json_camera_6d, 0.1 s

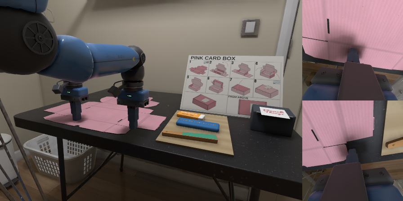R -61 83 580, -2 97 26, 93 11 -35, 0. L -299 67 680, -2 97 26, 93 11 -35, 0. Base. Camera 259, 1 -97 -26
{"right": {"position": [-0.061, 0.083, 0.580], "rotation": [0.362, -0.233, 0.902, 0.932, 0.107, -0.347], "gripper": 0.000}, "left": {"position": [-0.299, 0.067, 0.680], "rotation": [0.361, -0.234, 0.903, 0.932, 0.109, -0.345], "gripper": 0.000}, "base": [0.000, 0.000, 0.000]}

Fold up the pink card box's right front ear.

{"right": {"position": [-0.060, 0.083, 0.581], "rotation": [0.362, -0.232, 0.903, 0.932, 0.107, -0.347], "gripper": 0.000}, "left": {"position": [-0.300, 0.073, 0.682], "rotation": [0.362, -0.231, 0.903, 0.932, 0.108, -0.346], "gripper": 0.000}, "base": [0.000, 0.000, 0.000]}
